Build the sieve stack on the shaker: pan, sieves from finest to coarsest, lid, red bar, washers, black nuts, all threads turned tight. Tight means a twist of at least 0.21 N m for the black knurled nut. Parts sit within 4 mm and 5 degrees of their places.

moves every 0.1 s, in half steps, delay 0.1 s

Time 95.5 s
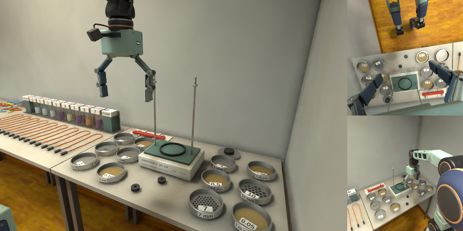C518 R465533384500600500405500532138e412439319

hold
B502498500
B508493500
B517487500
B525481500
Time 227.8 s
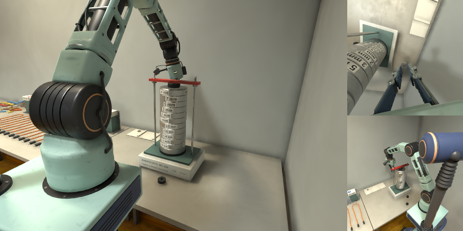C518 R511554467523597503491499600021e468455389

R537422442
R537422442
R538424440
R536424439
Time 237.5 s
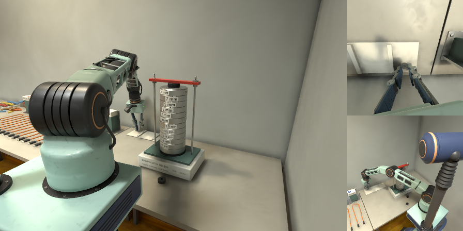C518 R448610524503597522401500515020e454511427

R501478498
R502454494
R511430478
R519422459
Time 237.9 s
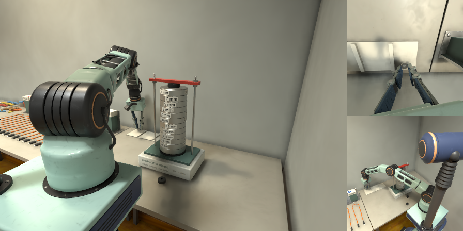C518 R448605524503597522401500515019e454506426

R526414446
R528416440
R529418438
R531418437
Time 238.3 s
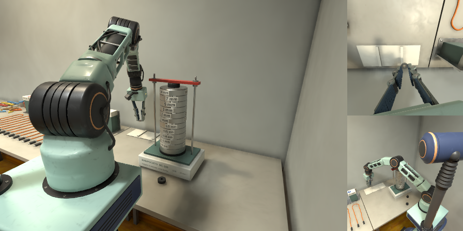C518 R453587512503597523401500515019e459484417

R529420435
R529420435
R529418435e522436432
R531420437
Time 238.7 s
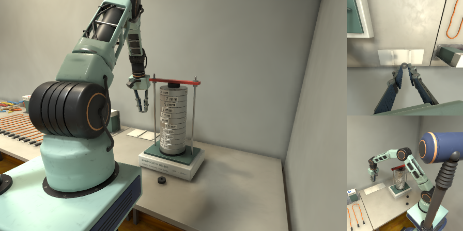C518 R460569498504597523401500515019e463465403

R531420437
R529418435499500502500
R529418435
R529418435
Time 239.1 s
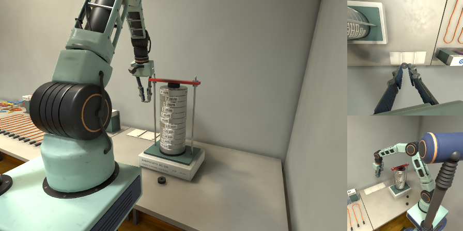C518 R466552484504597523401500515019e466453386

R531420437
R531418437
R531418437
R529418435
